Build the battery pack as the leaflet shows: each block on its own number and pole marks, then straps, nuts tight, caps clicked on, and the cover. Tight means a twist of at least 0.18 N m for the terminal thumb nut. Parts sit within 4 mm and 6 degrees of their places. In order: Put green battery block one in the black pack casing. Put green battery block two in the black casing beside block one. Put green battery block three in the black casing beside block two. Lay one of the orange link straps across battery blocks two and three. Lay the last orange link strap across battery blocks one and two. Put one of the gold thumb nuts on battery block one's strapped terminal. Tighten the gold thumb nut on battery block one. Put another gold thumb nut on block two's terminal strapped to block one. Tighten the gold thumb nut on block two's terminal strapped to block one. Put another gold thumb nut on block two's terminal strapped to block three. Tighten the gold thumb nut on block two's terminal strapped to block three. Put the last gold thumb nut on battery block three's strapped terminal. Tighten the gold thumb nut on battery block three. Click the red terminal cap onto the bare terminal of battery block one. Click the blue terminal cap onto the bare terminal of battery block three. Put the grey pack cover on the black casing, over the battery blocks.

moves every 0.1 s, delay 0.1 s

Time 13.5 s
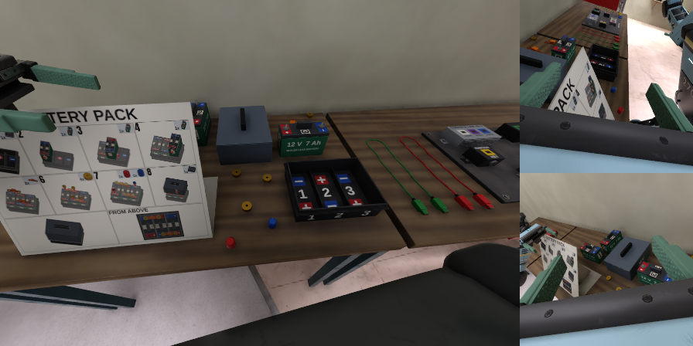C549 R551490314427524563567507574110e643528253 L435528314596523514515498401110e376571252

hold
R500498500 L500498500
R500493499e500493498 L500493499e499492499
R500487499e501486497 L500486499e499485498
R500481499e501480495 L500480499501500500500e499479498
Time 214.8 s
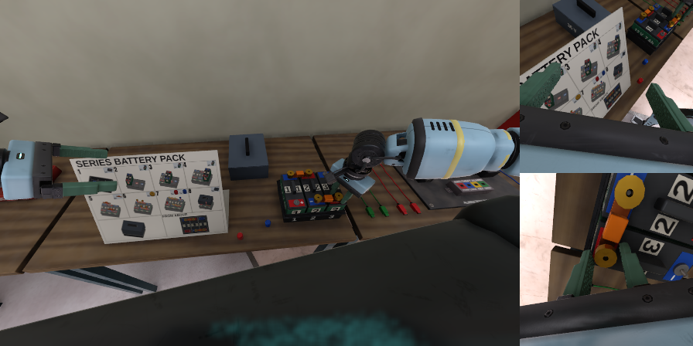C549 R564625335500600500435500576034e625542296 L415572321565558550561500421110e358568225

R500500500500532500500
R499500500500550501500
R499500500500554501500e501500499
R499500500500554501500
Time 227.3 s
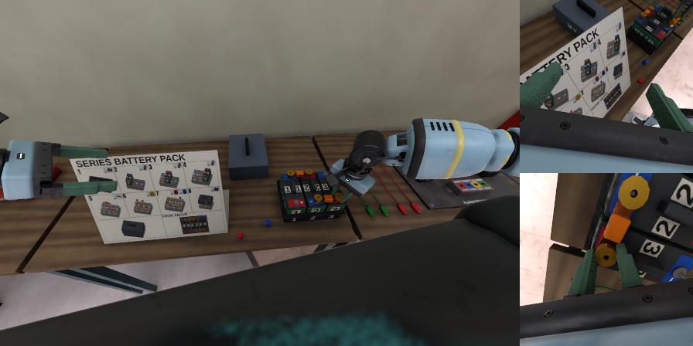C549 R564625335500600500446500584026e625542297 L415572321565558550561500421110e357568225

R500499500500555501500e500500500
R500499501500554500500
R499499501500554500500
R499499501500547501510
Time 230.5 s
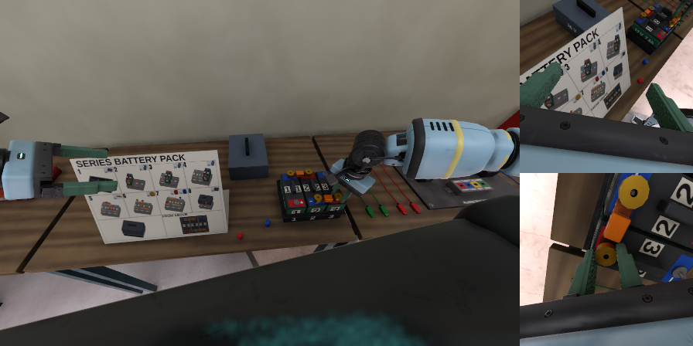C549 R564625335500600500438500579026e625542297 L415572321565558550561500421110e357568225

R499500500500532501500
hold
R499500500500502500500
hold
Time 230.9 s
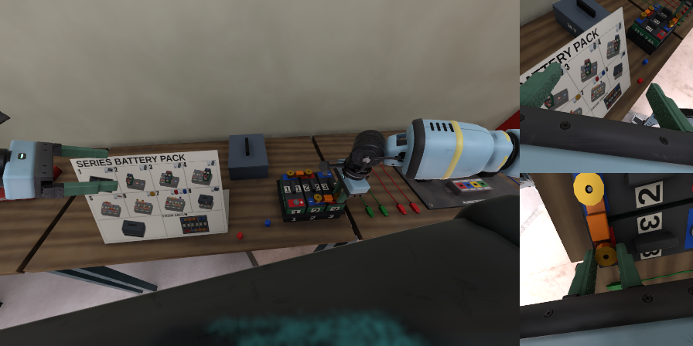C549 R564626335500600500491500600026e625543296 L415572321565558550561500421110e357568225

hold
R499500501501522500500e500497501
R499500501501545501500
R499500501500553501500
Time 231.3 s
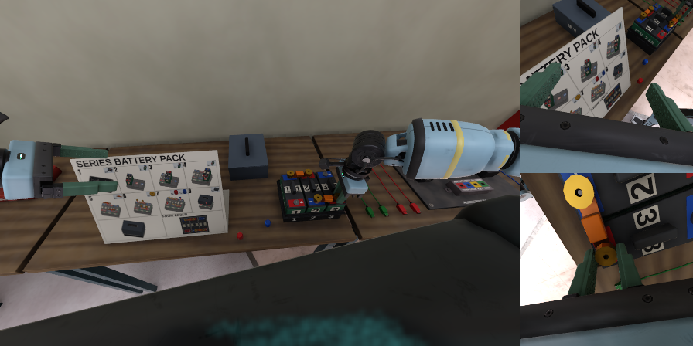C549 R564625334500600500514500599026e625542296 L415572320565558550561500421110e357568225

R499500501500546501510
R499500501501510500508e500497500
R499500501501469500500
R500499500500450500500
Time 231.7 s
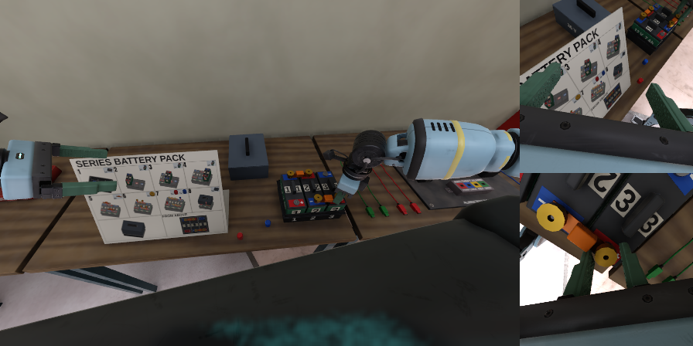C549 R564625335500600500548500588034e625542296 L415571321565558550561500421110e357568225

R501500500500446499500
R501500500500446499500e499498501
R500500500500446499500
R499500500500446500500
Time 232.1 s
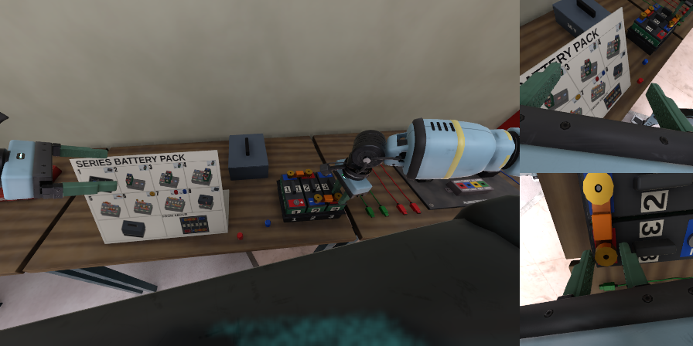C549 R564625335500600500469500595034e625542296 L415572321565558550561500421110e357568225

R500500500500454500483
R501500500500491500500e499497501
R500500500499531500500
R499500500500550500500
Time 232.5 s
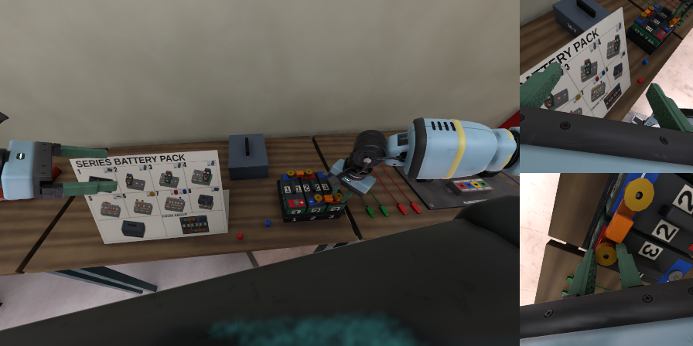C549 R564625335500600500438500579026e625541296 L415572320565558550561500421110e357568225

R499500500500554501500
R499500500500555501500e501501499
R499500500500554501500
R499500501500553501500
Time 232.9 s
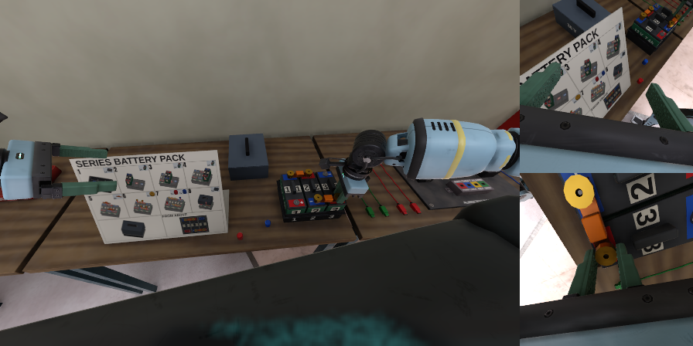C549 R564625334500600500514500599026e625542296 L415571320565558550561500421110e357568225

R499500501500546500510e500500500
R499500501500509500509
R499500501500469500500
R500501500500450500500
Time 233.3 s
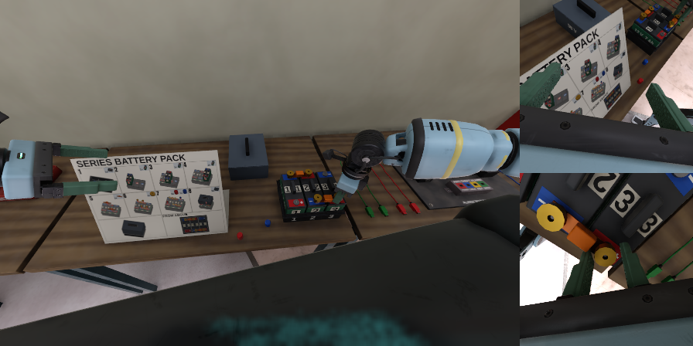C549 R564625335500600500547500588035e625543296 L415572321565558550561500421110e357568225

R500500500500446500500e499497501
R500500499500446500500
R500499500500446500500
R501500500500446500500e500498500
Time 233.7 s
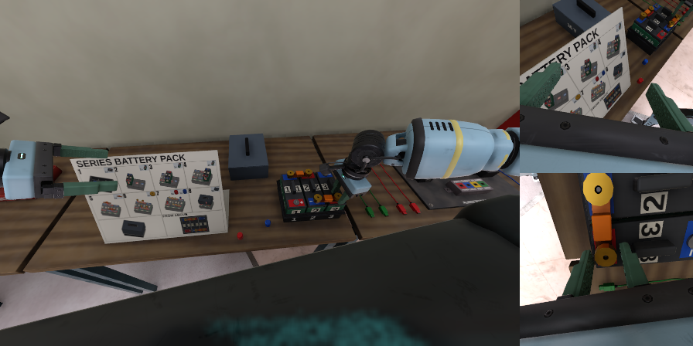C549 R564625335500600500469500595035e625542297 L415572321565558550561500421110e358568225

R500500500500453499466
R500500500500488500500
R500500500500525500500
R499500500500542500500
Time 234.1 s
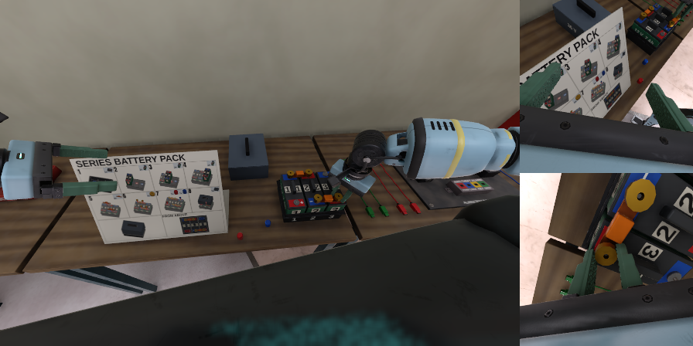C549 R564625335500600500431500572026e625541296 L415572321565558550561500421110e358568225

R499500500500545501500e500499500
R500500501500546501500
R500500501500543500500
R500500501501528500500
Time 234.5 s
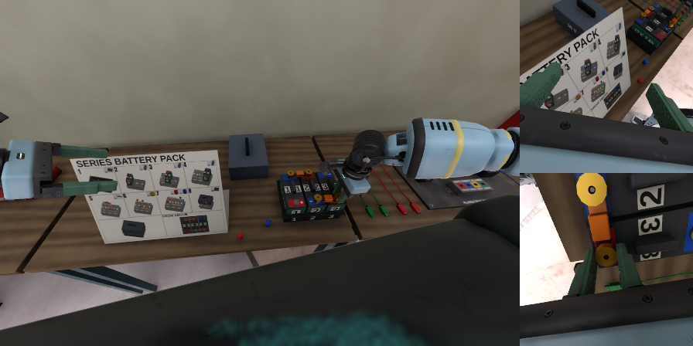C549 R564625335500600499496501600026e625542297 L415572321565558550561500421110e358568225

hold
hold
R500500501500501500500
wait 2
R500500501500521500500
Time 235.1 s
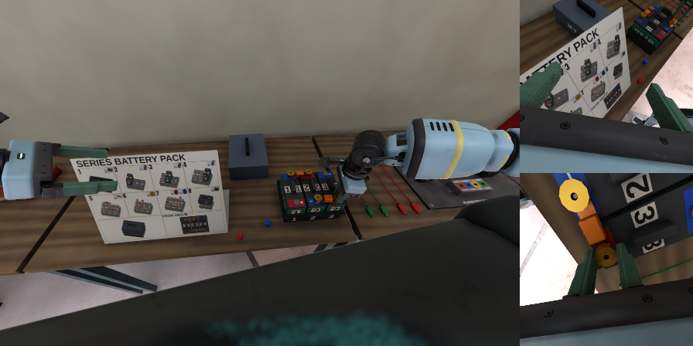C549 R564625335500600500512500599026e625542296 L415572321565558550561500421110e358568225

R500500501500538500500
R500500501501528500500
R500500501501510500500
hold
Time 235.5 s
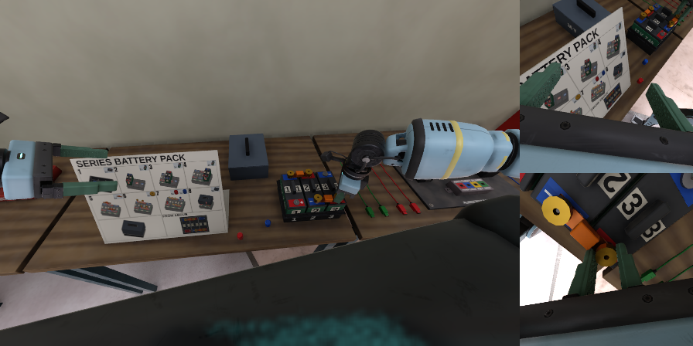C549 R564625335500600500545500589026e625543296 L415572321565558550561500421110e358568225

hold
R500500501500502500510
R500500501500502500509e499497501
Re500497500
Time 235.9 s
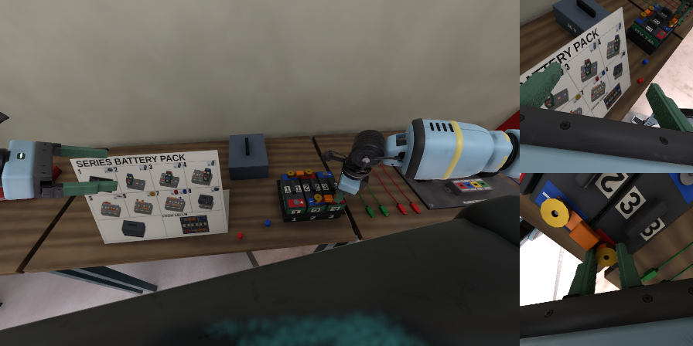C549 R564625335500600500547500588032e625543296 L415572321565558550561500421110e358568225

hold
R501492499500500500500
R501476499
R489468496502498503503
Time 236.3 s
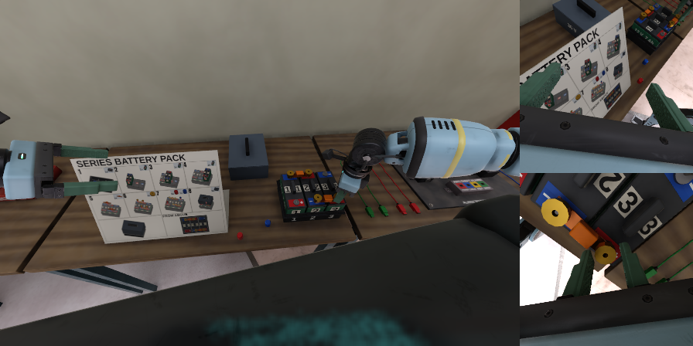C549 R564623335500600500547500588034e625542296 L415572321565558550561500421110e358568225

R468473492504493508500
R454482488505491511505e493494508
R449488487505490512500e490494512
R448492487504490512505
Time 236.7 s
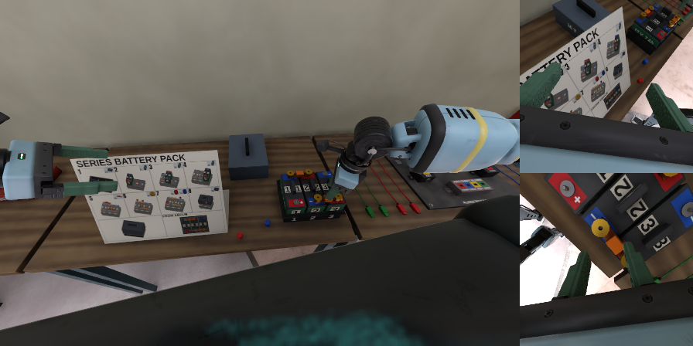C549 R550612331488599505538500592042e625539296 L415572321565558550561500421110e358568225

R447497486504490513500
R448504485504490513505
R448508486504490513500e479507520
R449513487503490514505e478510520
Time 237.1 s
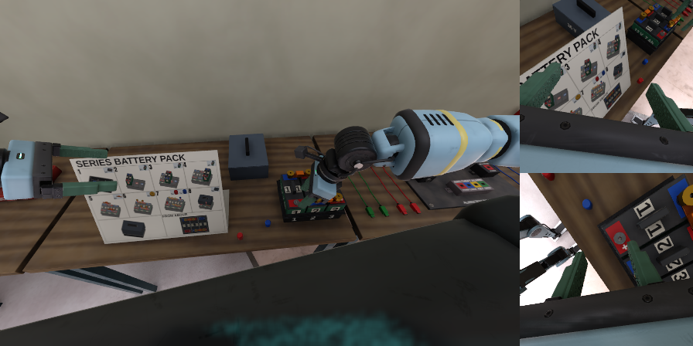C549 R527612325469595508524500597052e618540303 L415572321565558550561500421110e357568225

R451517487502490514500
R453522487502490513500
R454524487502490513500
R456528487501490514500
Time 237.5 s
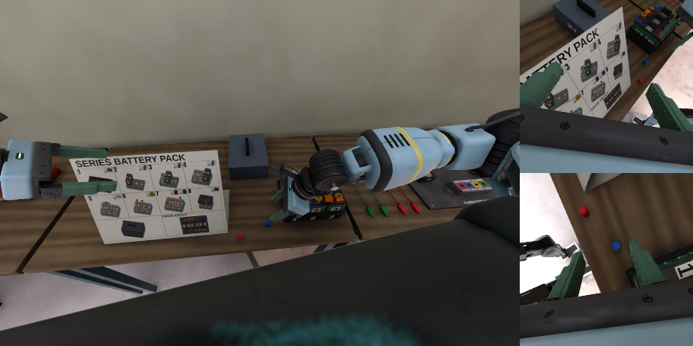C549 R508618319452587505511500599057e608546312 L415571320565558550561500421110e358568224

R458531488500490514500e475531510
R462533489500491513500e474530508
R465535490500492512500e474531505
R472536493500494508500
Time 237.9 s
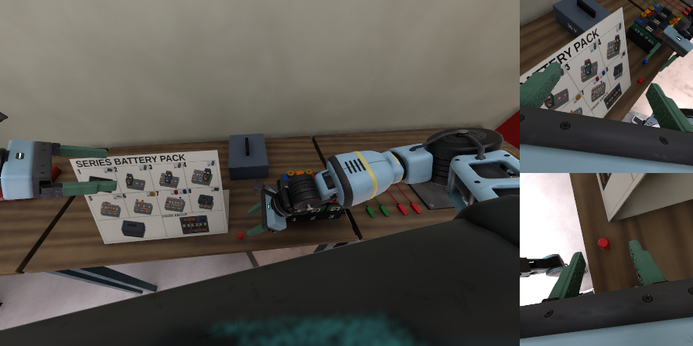C549 R488632313433574496495501600057e597559317 L415572321565558550561500421110e357568225

R482532497500497504500
R492523499
R498511500
hold
